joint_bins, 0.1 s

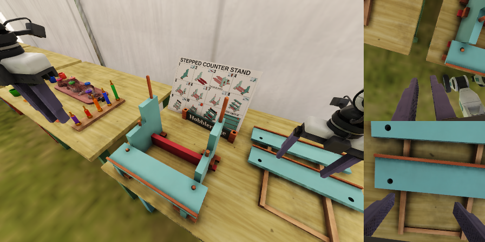R joints 108 77 -110 113 -87 87 66, 393 -382 128, 0 0 -100, -51 -86 0, 114. L joints 106 67 -80 102 -79 113 35, 412 369 283, 0 1 -100, -4 -100 -1, 23. Torso joints 358. Base. Head 3 43. Camera 153 4 532, 72 4 -69, 5 -100 0

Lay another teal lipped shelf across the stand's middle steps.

127 129 129 127 126 126 141 228 128 128 128 128 128 128 128 47 128 128 128 128 128 128
